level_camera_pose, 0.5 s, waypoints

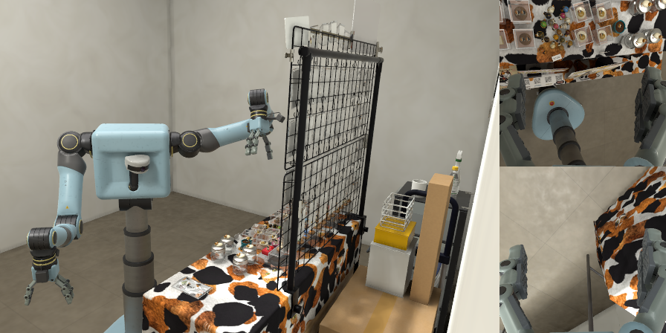R -626 770 1072, -1 100 2, 98 0 21, 104. L 54 327 1355, 8 90 -43, -59 -31 -75, 104. Camera 1617, 1 26 97, 100 -4 0
R344693518499600502598500521104 L513582589508590457441469425104

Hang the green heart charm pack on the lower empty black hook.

L501591567497576435486436425104
